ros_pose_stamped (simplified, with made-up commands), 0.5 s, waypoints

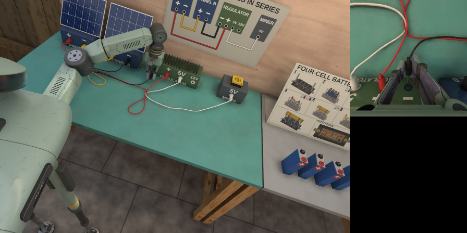R 718 -363 1015, 0 0 -100, 19 98 0, 16. Base. Camera -163 -396 1761, 64 -12 -76, 7 -98 21
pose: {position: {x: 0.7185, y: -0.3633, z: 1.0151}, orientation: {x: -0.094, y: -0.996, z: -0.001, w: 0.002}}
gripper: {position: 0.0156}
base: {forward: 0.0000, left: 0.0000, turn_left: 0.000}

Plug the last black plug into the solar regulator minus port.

pose: {position: {x: 0.7373, y: -0.3674, z: 1.0160}, orientation: {x: -0.090, y: -0.996, z: 0.000, w: 0.000}}
gripper: {position: 0.0000}
base: {forward: 0.0001, left: 0.0000, turn_left: 0.000}
